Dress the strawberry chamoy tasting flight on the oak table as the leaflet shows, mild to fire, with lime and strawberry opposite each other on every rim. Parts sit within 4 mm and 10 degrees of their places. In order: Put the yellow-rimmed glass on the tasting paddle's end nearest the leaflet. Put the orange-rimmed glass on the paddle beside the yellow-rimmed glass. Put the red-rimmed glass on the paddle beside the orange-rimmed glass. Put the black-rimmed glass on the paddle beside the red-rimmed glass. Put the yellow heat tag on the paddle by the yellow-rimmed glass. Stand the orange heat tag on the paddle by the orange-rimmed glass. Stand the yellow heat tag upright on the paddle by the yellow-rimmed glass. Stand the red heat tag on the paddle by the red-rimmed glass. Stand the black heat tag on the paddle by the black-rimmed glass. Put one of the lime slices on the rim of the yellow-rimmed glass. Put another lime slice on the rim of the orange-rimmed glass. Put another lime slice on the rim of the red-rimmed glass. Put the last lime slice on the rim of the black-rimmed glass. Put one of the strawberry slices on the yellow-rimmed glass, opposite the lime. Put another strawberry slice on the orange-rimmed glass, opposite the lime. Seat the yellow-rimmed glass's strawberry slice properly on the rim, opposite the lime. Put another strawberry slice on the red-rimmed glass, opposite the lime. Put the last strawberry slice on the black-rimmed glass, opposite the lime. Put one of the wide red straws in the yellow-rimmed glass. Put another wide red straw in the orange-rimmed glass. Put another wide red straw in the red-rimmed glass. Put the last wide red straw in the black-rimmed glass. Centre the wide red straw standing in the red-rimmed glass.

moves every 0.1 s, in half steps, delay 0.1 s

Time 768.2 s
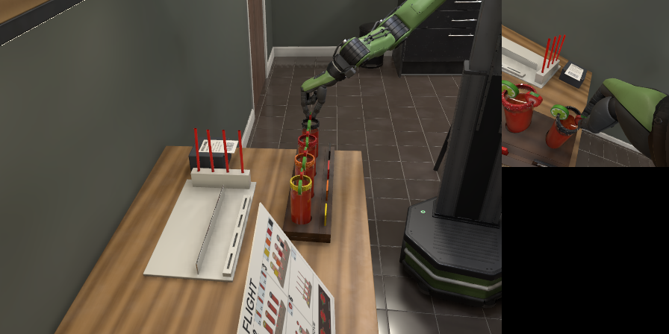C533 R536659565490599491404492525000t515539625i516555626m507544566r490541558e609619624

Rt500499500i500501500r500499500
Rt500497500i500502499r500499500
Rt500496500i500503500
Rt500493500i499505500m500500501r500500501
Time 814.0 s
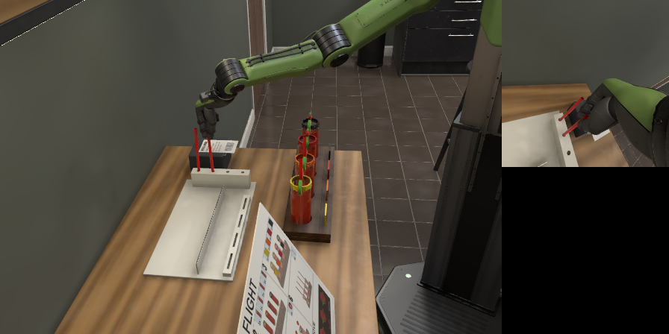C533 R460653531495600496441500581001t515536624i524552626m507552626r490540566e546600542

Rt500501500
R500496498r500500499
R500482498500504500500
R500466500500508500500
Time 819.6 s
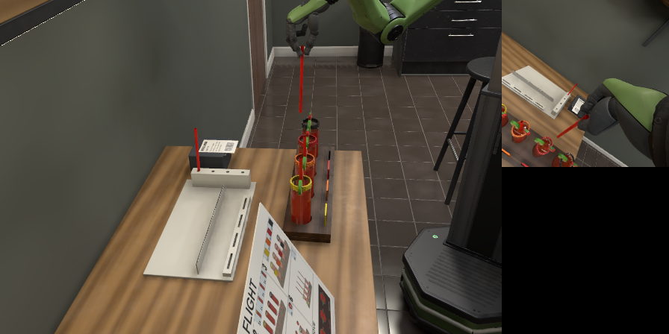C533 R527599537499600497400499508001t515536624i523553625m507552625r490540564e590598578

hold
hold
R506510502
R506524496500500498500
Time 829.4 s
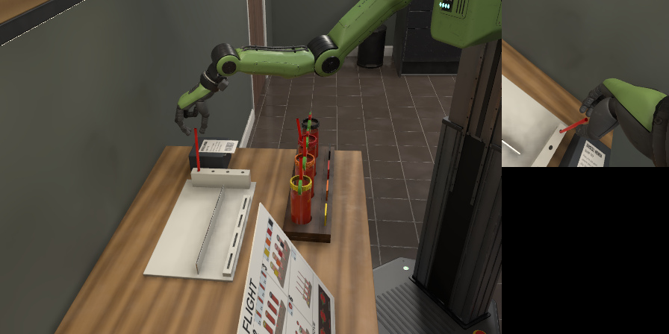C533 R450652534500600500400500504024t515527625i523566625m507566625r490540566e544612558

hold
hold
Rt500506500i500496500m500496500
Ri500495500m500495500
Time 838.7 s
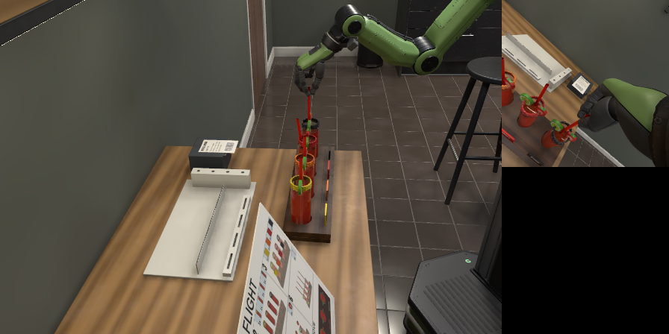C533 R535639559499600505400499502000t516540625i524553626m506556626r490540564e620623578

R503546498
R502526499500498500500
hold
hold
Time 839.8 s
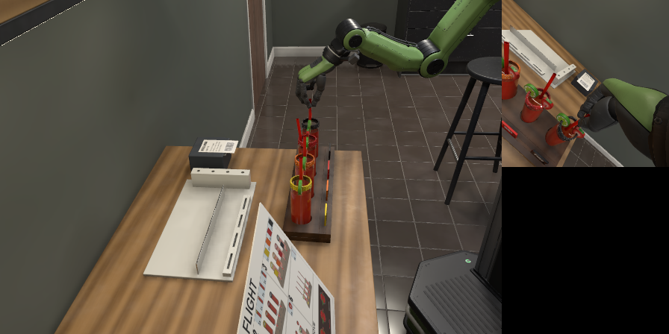C533 R535647559500600505400500500000t516540625i524553626m506556626r490540564e625626579

hold
hold
R500504500
R500506500
R500508500
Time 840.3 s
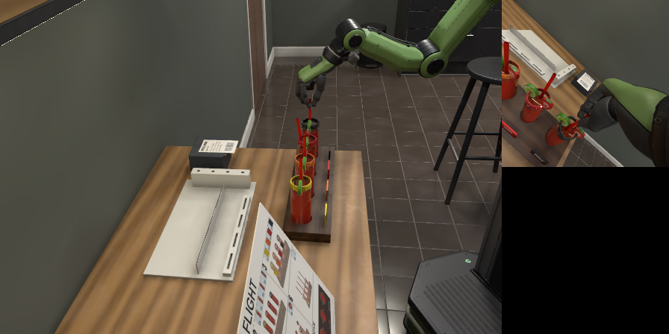C533 R535647559500600505400500500000t516540625i524553626m506556626r490540564e625626579

R499506498
hold
R500504500
R500506500
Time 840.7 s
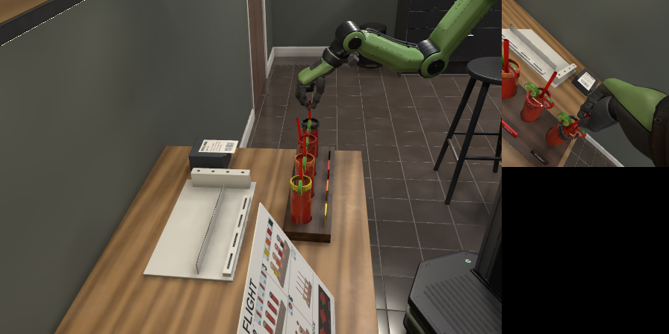C533 R535648558500600505400500500000t516540625i524553626m506556626r490540564e625626579

R500508500
R502506499
hold
hold
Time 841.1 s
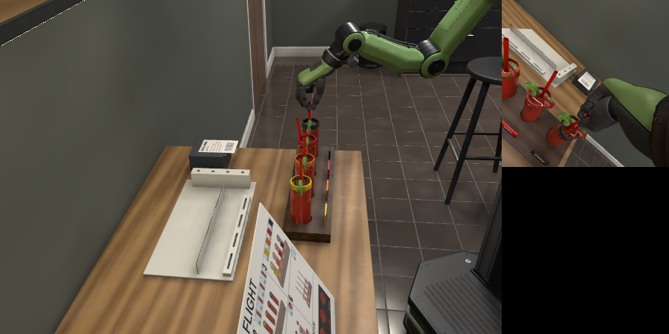C533 R535649558499600505400499500000t516540625i524553626m506556626r490540564e625626579

hold
Rt499502500
Rt500501500m500499500
Rt500499500i500501500m500501500
Rt500498500i500503500m500503500
Rt500497500i500504500m500504500
Rt500496500i500505500m500504500
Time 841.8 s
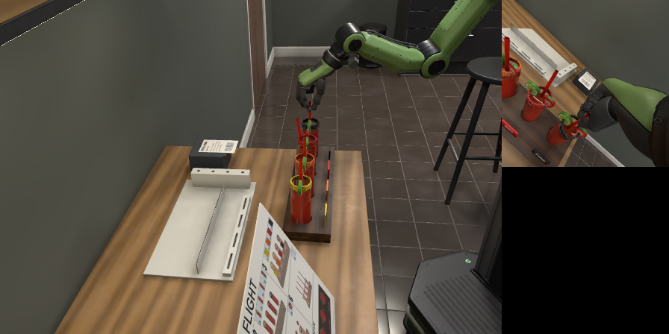C533 R535650558500600505400500500001t516539625i524554625m506557626r490540564e626626579

Rt500496500m500502500
Ri500502500m500499500r500500501
hold
hold
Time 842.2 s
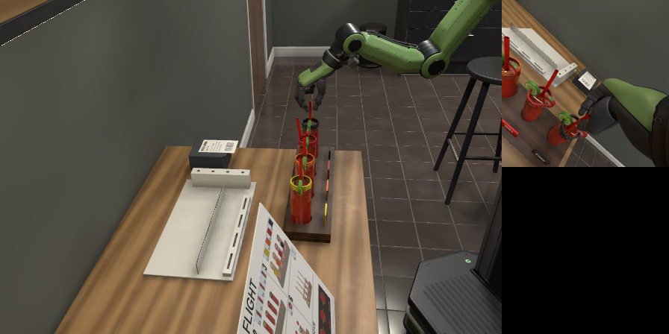C533 R535650558500600505400500500010t515535625i524559625m506560626r490540564e626626579

Rr500500501
Rt500501500i500499500
R500498500t500492500i500508500m500508500
Ri500509500m500509500
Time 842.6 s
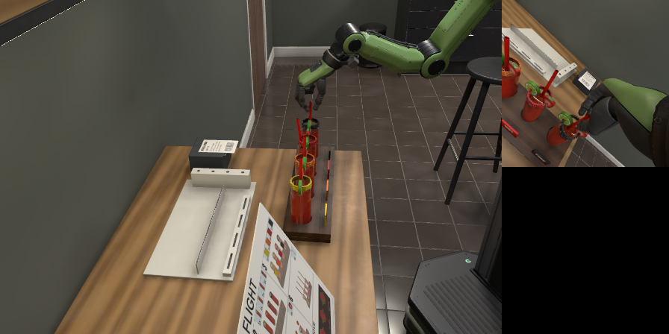C533 R535650558500600504400500500009t515535625i524559625m506559626r490540566e626626579

R500496500t500492499
R500496500
R500492500
R500488500
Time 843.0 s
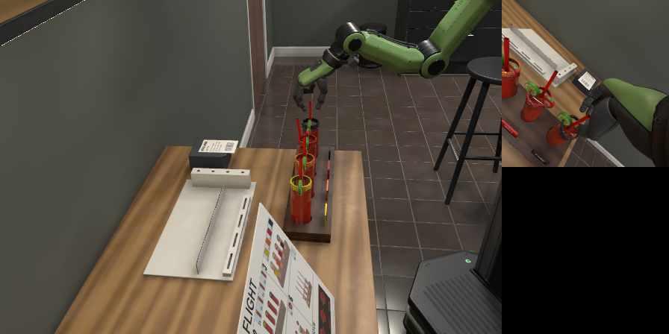C533 R535649559500600505400500500027t515526624i524568625m506568626r490540566e625626579

R500476500
R500460500502500499500
R489454479499498496500
R471458449493498490500
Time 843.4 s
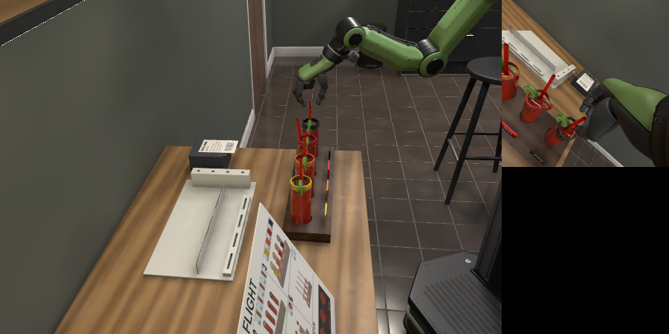C533 R535644559500600505400500500027t515526624i524568625m506568626r490540566e624625578

R459466420488498484500
R454470404485496481500
R459476408487496483500
R469480423489498486500
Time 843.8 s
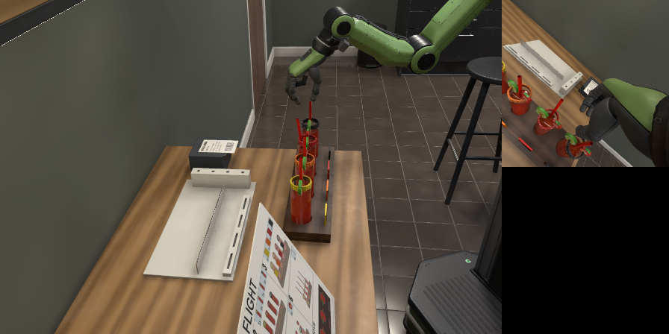C533 R529637544510600498400510498027t515526624i524568625m506568626r490540566e612617567

R482488451493498490500
R493494478
hold
hold
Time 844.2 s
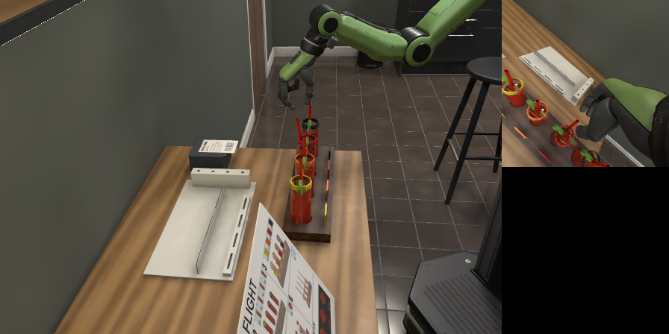C533 R524634533517598493402517495027t515526624i524568625m506568626r490540566e605609559

hold
R500502500
R500514500499502498500
R498528501498504497500
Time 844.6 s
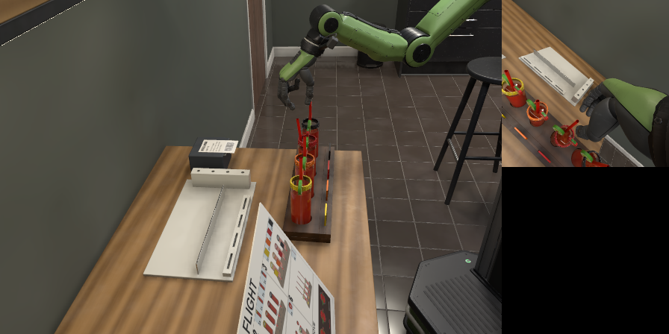C533 R524634533517598493401517496027t515526624i524568625m506568626r490540566e605609559

R498544501498504497500
R498550501499504498500
R500548500
R502538499
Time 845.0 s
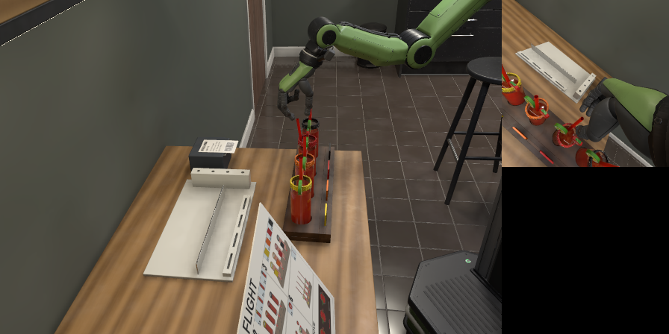C533 R524643533519598492402519498027t515526624i524568625m506568626r490540566e607611559

R502530499
R500522500
R500512500
hold
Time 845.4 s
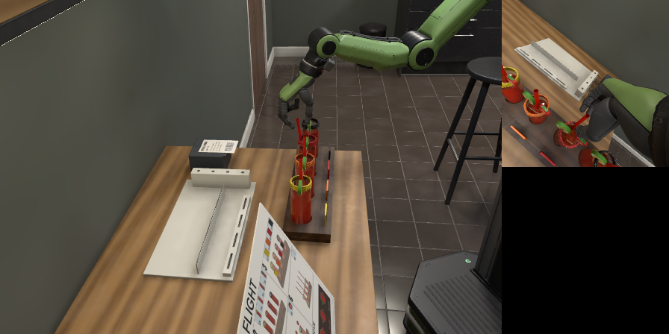C533 R524649533519598491402519498027t515526624i524568625m506568626r490540566e608612559

hold
R500500500
Rt500504501i500496500m500495500
Ri500495500m500494500
Rt500505500i500495500m500494500
Rt500506500i500494500m500494500
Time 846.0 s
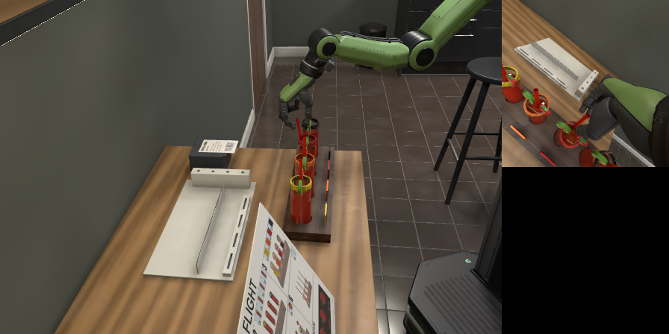C533 R524649533518598491402518498021t515528625i524565626m506564626r490540566e608612559

Rt500506500i500495500m500494500
Rt500505500i500494500m500494500
Rt500506500i500494500m500494500
Rt500506500i500494500m500494500
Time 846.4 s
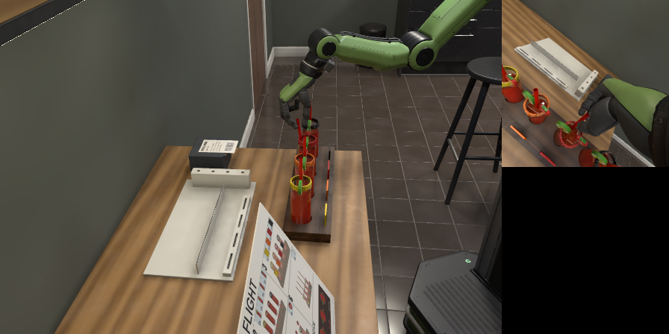C533 R524649533518598491402518498008t515535625i524559626m506557626r490540566e608612559

Rt500506500i500494500
Rt500502499i500498499m500498499
Rr500500499
hold
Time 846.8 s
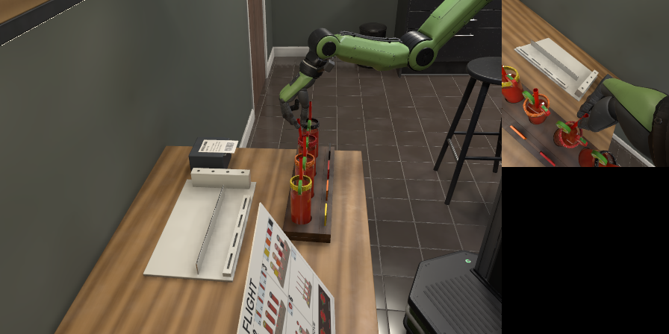C533 R524649533518598491402518498000t515538625i524553626m506552626r490540566e608612559

Rt500502499
hold
hold
R502496506497508502500
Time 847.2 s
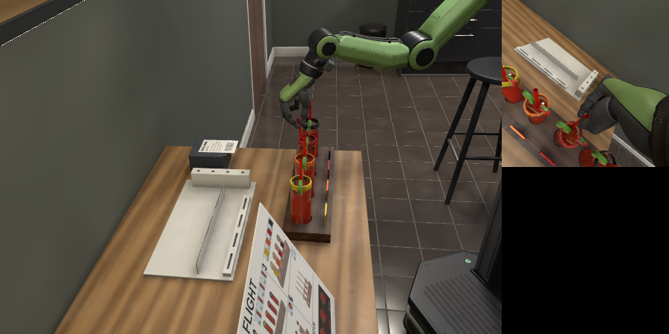C533 R524649533518598491402518498000t515538624i524554625m506552626r490540565e608612559

R504488512494514502500
R500456513496514501500
R489420509498508501500
R480390507498506501500
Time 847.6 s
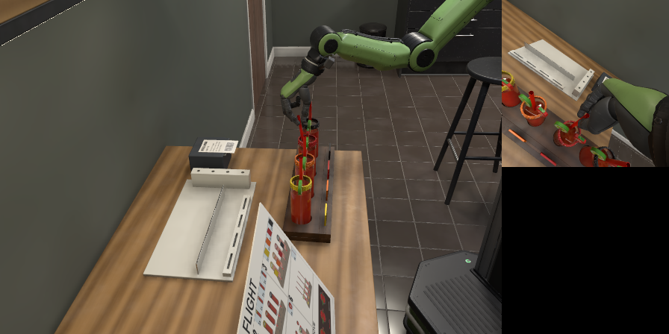C533 R524643535516598487402517506000t515538624i524554625m506552626r490540565e607612561

R479380506500504500500
R478374507500504500500
R483376508501502502500
R501388502503490510500
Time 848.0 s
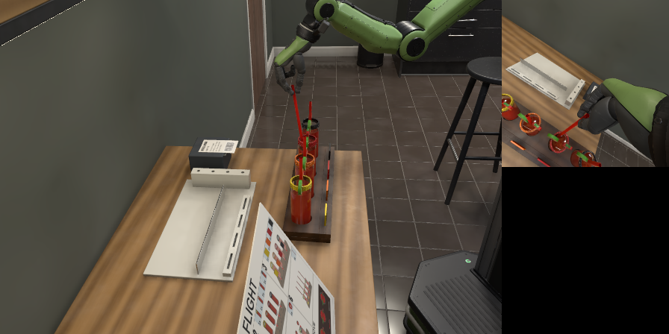C533 R520622536515598487402517508000t515538624i524554625m506552626r490540565e600603560

R522406493505480519500
R537430489507476522500
R537448492507478520500
R524472495504486512500
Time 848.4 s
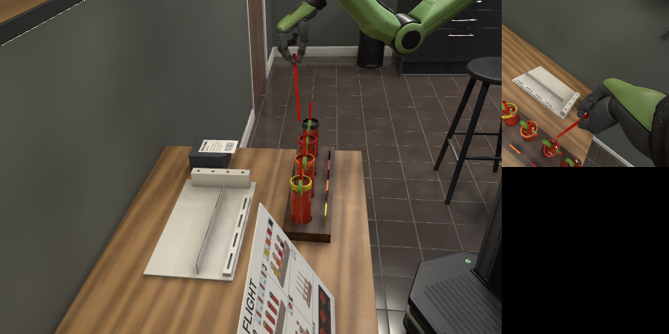C533 R523602536505599491400505498000t515538624i524554625m506552626r490540565e598600559

hold
hold
hold
R500512497502498499500
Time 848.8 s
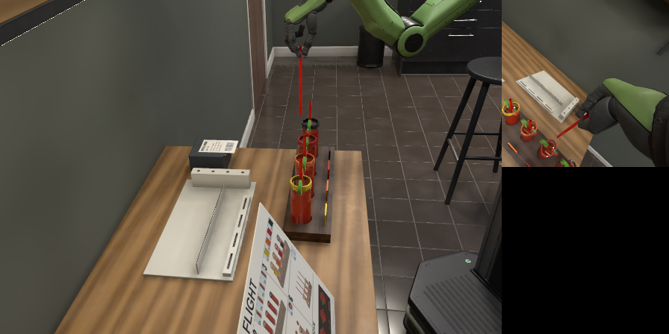C533 R526599535500600493400500492000t515538624i524554625m506552626r490540565e599602558

R504524495502496499500
R506538495503494498500
R508546494504492499500
R508554494504490499500
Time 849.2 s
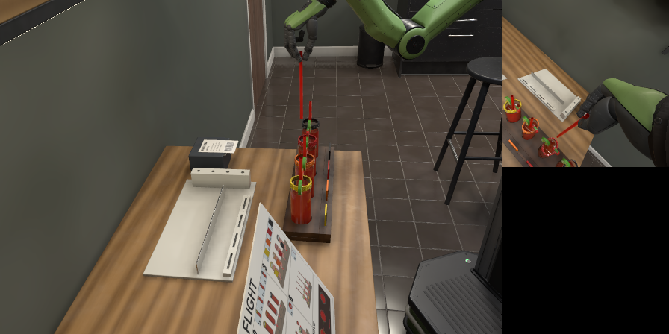C533 R526603535502600494401501490000t515538624i524554625m506552626r490540565e601604558

R510562493504490499500
R506568495
R504572499
R503574500500498500500
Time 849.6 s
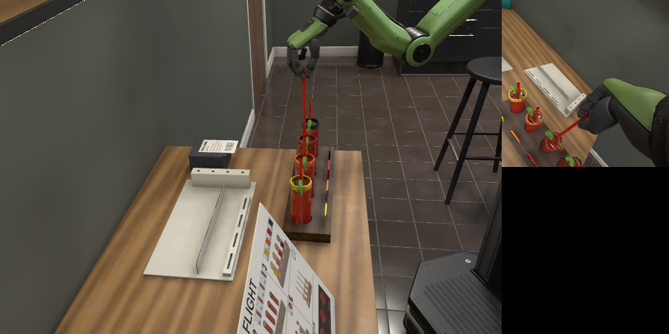C533 R528616534502600497401502484000t515538624i524554625m506552626r490540565e606610559

R503576500
R506574498500498500500
R510572497500498500500
R510568497
